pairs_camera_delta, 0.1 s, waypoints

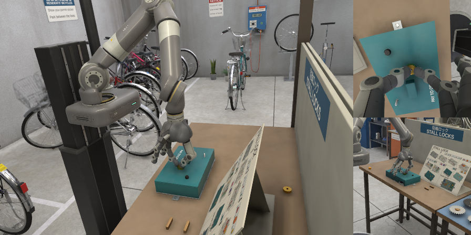R 10 168 954, 8 92 39, -81 -17 56, 5, tips 0 -15 172, 30 98 175, 0 13 175, -30 102 173. Base. Camera 599, -10 -92 -38

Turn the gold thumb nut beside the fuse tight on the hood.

position x=+2 y=+1 z=+0 rotation rx=-1.3 ry=-10.7 rz=-4.5 grip=+25 thumb thumb_x=+0 thumb_y=-15 thumb_z=+4 index index_x=+0 index_y=+22 index_z=-14 middle middle_x=+0 middle_y=+14 middle_z=+2 ring ring_x=+0 ring_y=+19 ring_z=-13 | base forward=+0 left=+0 turn_left=+0.0
